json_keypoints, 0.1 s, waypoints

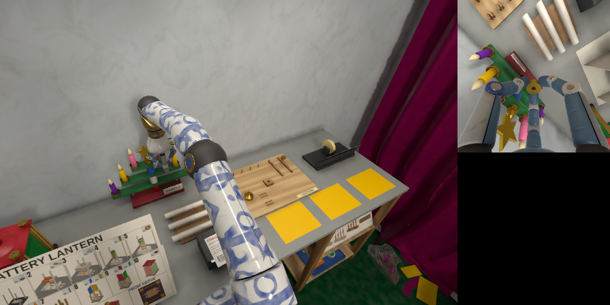R 692 49 255, 0 -1 -100, -42 91 0, 19, tips 0 -17 147, 16 8 147, -16 9 146. Base. Camera 16 113 857, 68 -34 -65, -45 -89 0
{"arm": {"points": [692.1, 49.9, 375.1, 700.1, 31.2, 255.2, 683.5, 67.0, 255.0], "thumb": [0.0, -16.9, 146.6], "index": [15.6, 8.5, 146.5], "middle": [-16.1, 9.0, 146.3]}, "base": [0.0, 0.0, 0.000]}

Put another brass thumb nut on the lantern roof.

{"arm": {"points": [692.4, 50.3, 375.1, 697.3, 37.9, 255.2, 686.6, 61.1, 255.1], "thumb": [0.0, -8.1, 143.0], "index": [4.2, 1.7, 140.5], "middle": [-5.4, 3.2, 141.0]}, "base": [0.0, 47.3, 0.001]}
